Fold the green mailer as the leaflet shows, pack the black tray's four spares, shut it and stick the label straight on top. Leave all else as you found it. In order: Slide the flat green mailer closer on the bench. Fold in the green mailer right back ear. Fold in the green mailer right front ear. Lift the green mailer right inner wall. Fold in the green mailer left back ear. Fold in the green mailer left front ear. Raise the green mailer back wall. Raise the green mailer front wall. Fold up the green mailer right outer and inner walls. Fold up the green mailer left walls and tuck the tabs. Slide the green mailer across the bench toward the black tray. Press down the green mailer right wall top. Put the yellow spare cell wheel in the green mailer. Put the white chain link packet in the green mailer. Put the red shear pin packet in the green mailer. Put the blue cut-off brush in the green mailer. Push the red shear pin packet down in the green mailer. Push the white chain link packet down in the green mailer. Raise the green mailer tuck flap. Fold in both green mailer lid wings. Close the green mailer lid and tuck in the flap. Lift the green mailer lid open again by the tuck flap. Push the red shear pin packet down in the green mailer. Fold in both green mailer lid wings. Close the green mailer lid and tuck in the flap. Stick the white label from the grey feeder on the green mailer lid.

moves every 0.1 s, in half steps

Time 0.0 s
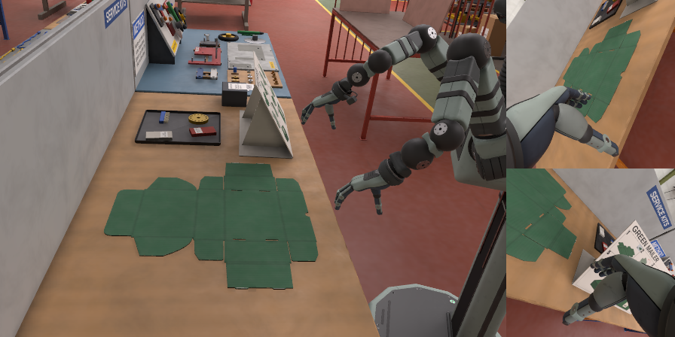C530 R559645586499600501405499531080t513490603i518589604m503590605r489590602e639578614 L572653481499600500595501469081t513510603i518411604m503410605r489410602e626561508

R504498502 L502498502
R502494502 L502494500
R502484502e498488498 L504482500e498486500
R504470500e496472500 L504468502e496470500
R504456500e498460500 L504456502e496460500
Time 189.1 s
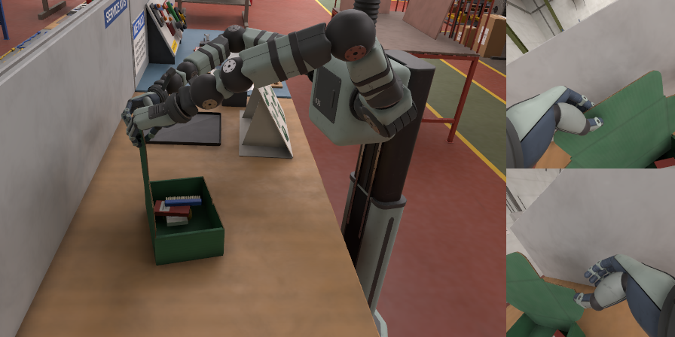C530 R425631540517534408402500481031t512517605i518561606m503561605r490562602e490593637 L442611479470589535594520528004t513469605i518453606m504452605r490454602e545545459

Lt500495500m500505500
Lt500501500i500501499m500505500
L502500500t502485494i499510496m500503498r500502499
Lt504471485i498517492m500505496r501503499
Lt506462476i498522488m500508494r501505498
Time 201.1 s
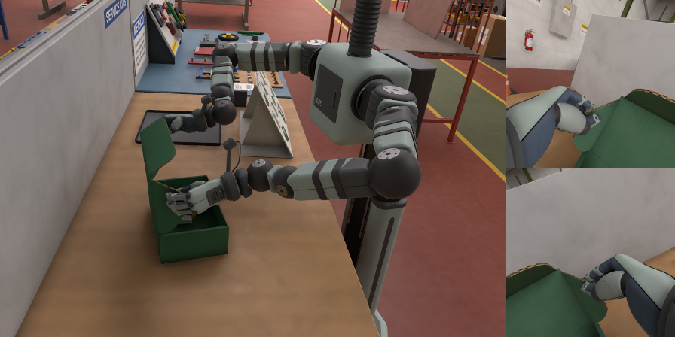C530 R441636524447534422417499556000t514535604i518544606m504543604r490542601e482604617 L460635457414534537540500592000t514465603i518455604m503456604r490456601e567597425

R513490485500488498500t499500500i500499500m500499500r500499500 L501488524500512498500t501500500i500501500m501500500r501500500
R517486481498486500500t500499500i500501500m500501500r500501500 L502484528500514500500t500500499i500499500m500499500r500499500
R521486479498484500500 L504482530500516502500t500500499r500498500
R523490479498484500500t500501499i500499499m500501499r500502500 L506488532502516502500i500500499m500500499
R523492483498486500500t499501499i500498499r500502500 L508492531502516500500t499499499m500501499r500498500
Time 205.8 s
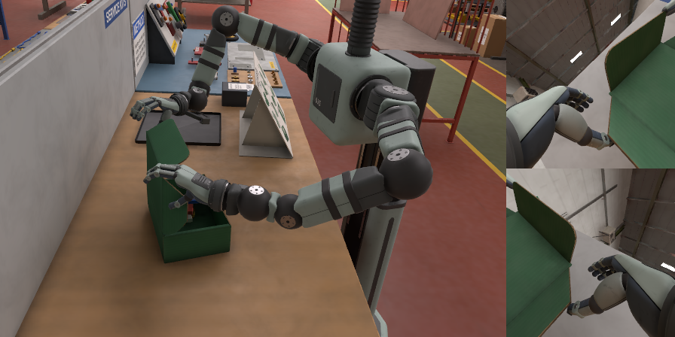C530 R434629525448556435465417456065t512500605i518578605m504578605r490579602e483572603 L458627452420556520554583487065t512500605i518422605m503422605r489422602e572596424

R543498456500474502500 L520498563500510500500
R537502458500468500500 L508500563500526500500
R541506476500472500500t501500500 L511504557500530500500
R554512495498478500500t502501500 L523508549500526500500t502499500
R559516512498484500500t504501500e495520522 L544514541500520500500t503499500
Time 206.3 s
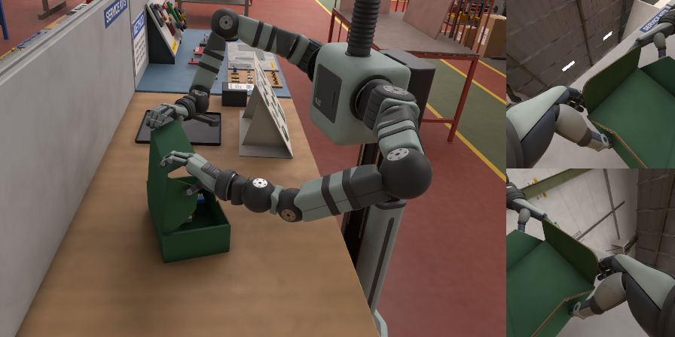C530 R446630516465556425477417449065t509500604i518578605m504578605r490579602e482573599 L463629467425556534551583476067t510501604i518422605m503422605r489422602e572596424

R561518520500488500500e494532542 L556518533502516500500t504498500
R559522522500488500500t505500500e495538552 L560522528502514500500
R555528521500488500500t506500500e497538550 L557528523500512498500t505498501
R549528521512492495500e504506532 L551530519494508492500
R543526519525496489500t505500500e510466509 L549530517489506481500
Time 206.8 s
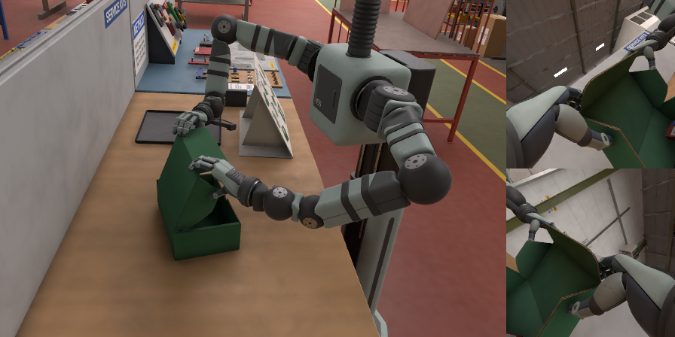C530 R462637522474559424481420444067t513500604i518581605m504579605r490579602e482579611 L478635474431558542550581469067t512500604i518419605m503422605r489422602e581598423

R535520514531500488500 L541524514486502473500t504499500i500504501
R525516510535502486500i500496501 L529518512482498467500i500505501
R512510503537506486500 L512512509482494463500t503498500i500506501
R500504498537510486500t499501501i500496501 L500506506482490463500t500499500i500507501
R496502496537512486500t497500500i500496500 L494502504482488465500t498500500i500507501
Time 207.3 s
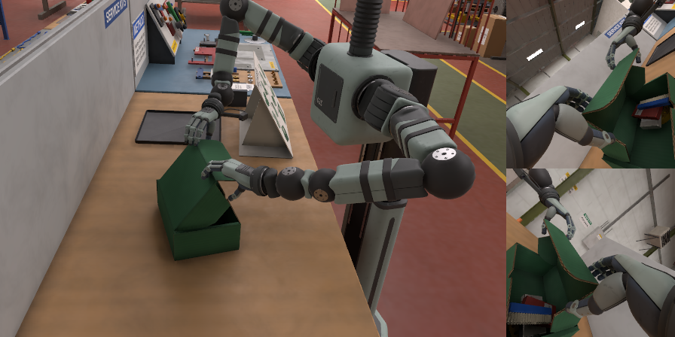C530 R468640524481582446470443423066t516500604i518579606m504579605r490579602e488560606 L486639476450581530571559461065t516499605i518420605m503422605r489422602e588594423

R500496498535512486500t497500500 L496494506482488467500t497501500i500506501
R506494500533512486500i500497500 L502492506482490467500
R508494500533512486500t499500500 L504492508482490467500e448462505
R504498496533514486500 L501494510484486467500
R502500492531518486500i500499500 L497498512486482469500i500501500
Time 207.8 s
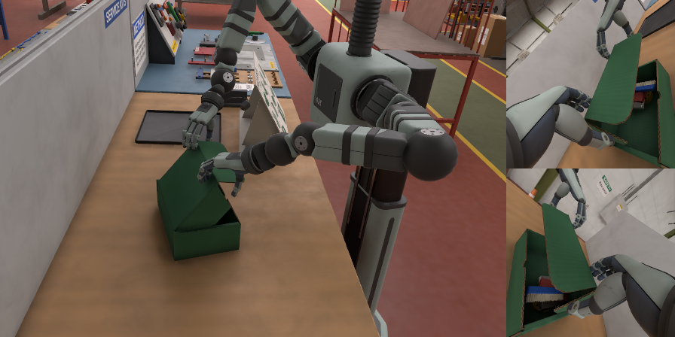C530 R469639524487595473457470415065t513500604i518577605m504579605r490579602e503541590 L486638476472595514587531462064t513500605i518425606m503422605r489422602e578584424

R503504488525524487500 L493502518488476473500
R507506482519528487500 L493506524491472475500i500499500
R509506481517528487500 L492506528495472480500i500499500
R511506483515526489500i500500501 L492504526495474484500i500499500
R509502487508516494500t504503501i500500501 L495502520497482490500t506496501i500499500
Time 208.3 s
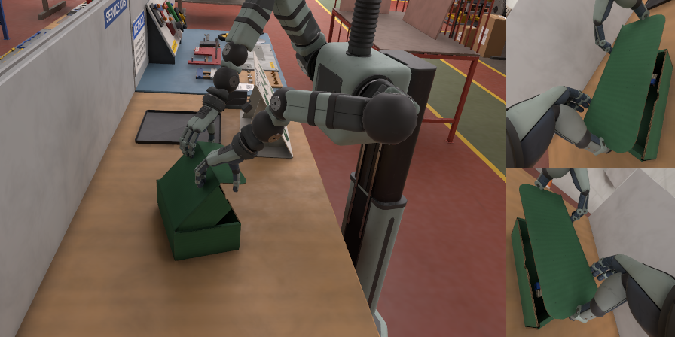C530 R470641520496600497434495425069t505497603i517578605m504579605r490579602e514537574 L485640480495600500599505485069t503504603i517423606m503422605r489422602e559571431

Rt510505502i500500501 Lt512494502
R507502490r500499500 L497498514t513493503i501502500m500501500r500503500
Rt510511503i500496500m500498500r500495500 Lt512490503i500504500m500502500r500506500
R510502493496500500500 L499500516502500502500
R522512495490498507500 L511510523503504512500t512489503m500502500
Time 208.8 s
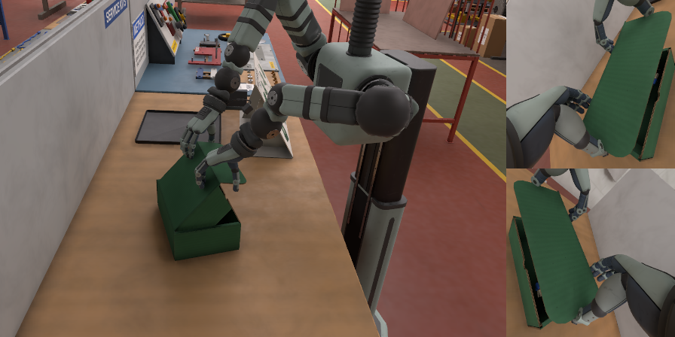C530 R470641520496600497432495427069t502496603i517578605m504577605r490575602e515537573 L485640481496600500599504487068t500504602i517423605m503423605r489426602e558570432

R534522496479494515500 L520520531507508524500i501504500
R534522494473492518500r500499500 L518522531508508533500r500501500
R525520489471492520500 L508520527508508535500
R513518487469494520500t514512504m500499500 L501518522508508535500i501503501
R507516486467494518500t516514504i502496501 L495518516510506535500t516492504i501501501
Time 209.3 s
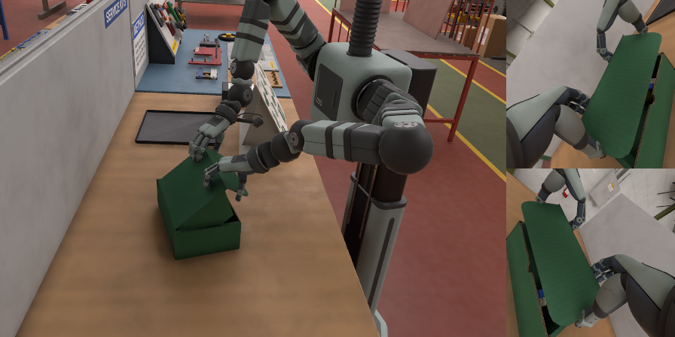C530 R474646520480596479440471425069t496495601i516577605m504577605r490574602e506543575 L487646484472596505594529480067t496504601i516424605m503424605r489428602e570586425

R503516488469494518500t517515505i502496501 L493516512510506533500t517493504m500499500
R499514488469494516500t518516505i501496501m500499500 L494516508510506531500t518491504i501501500
R497514490469494516500t518518505i500496500e418616537 L494516506510506533500t518488505i501502500m500501500
R496514492471494516500m500498500e427634546 L494516506510506533500m500501500
R496508496477498513500t519513505i500500499m500500499e454604531 L498512508509504525500t517496504i500496500m500498500r500495500
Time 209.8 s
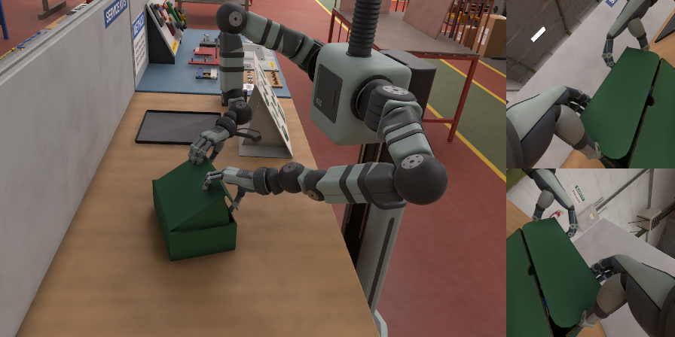C530 R472652519467581452455442432064t493496601i517572606m504575605r490573602e485569585 L485650483445582516578558476066t493504600i518426606m503424605r489428602e578599423

Rt519511505i500502500r500499500e483550509 L499502510t520494504r500493500
R504496494t516504503i501506499m500504500r500503500 Lt523492504
Rt519505504r500505500 L500498508502498504500t526491504
Rt522506504 L499500510t528491504
Rt526507504i500502500r500503500 Lt530491503
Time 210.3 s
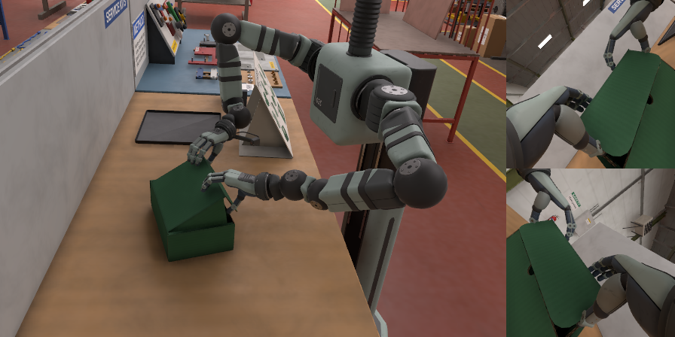C530 R472652519465579449457438434068t494496601i518577605m504578605r490577602e483574587 L485651483441579517575561476067t497502602i518422606m503422605r489421602e579600423

Rt529509504 Lt532490502
R506496492t527505504i500497500m500498500r500498500 L499498516506500504500t525494503m500501500r500501500
R509504490490500499500t519505504i500497500m500499500r500497500 L499506518508502508500t515497502i500503500m500503500r500504500
R509514490484498503500t515519504i500491501m500496500e481570515 L501516518507504512500t511497502
R506520492484496505500t515536502i499484500m500492499e483582523 L501522514507506514500t511492503i501500500m500501500r500504500
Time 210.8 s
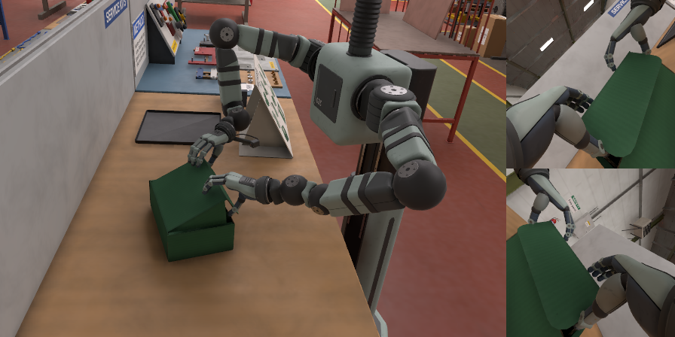C530 R472654519465577446460436435069t496493601i518574605m504577605r490576602e481580589 L486653483439577520573564475068t499505602i517424606m503424605r489424602e578602424

R506520496484496505500t517550497i499478498m500488499e489578521 L501524512507506516500t513489503i500501500
R506512496488500503500t518544496i499482497m500490499r500494500 L501516512
R506502494492502502500t517500503i500507500m500505501r500499500 Lr500501500
Rt521492503i500509499r500501500
Rt523492504i500509499m500508501 Lt516491504
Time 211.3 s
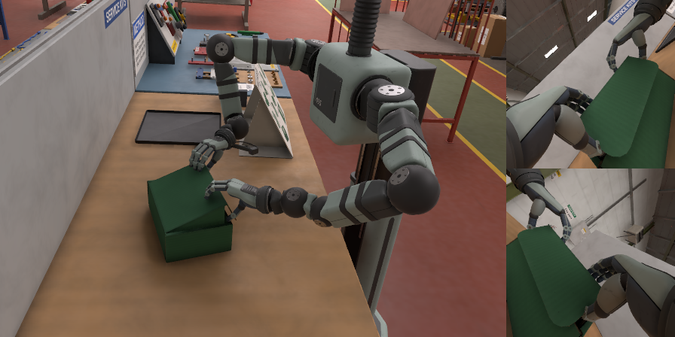C530 R473657519464571440465430438056t495503601i517573606m504572605r490574602e479591593 L486656483436573523568568474065t496502601i518425606m503424605r489427602e577604424

Rt527500503i500503499m500503500
Rt529502503i500499500
Rt531505502
Rt531507501
Rt529510500
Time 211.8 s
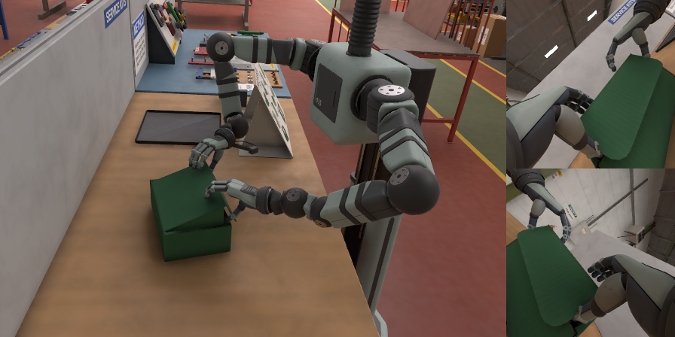C530 R472657520464572441465431437065t506497603i517575605m503575605r490575602e479590593 L486656483435573523568568474065t493502601i518425606m503424605r489427602e577604424

Rt526512500
Rt524513499
Rt523513499 Lt520489505i500502500m500502500r500498500
Rt523513499 Lt520487505i500503500
Rt522513499 Lt521486505m500503500
R505496486496506496500t522510499i500502500m500502500r500503500 L499496516506498500500t521486505i500502500
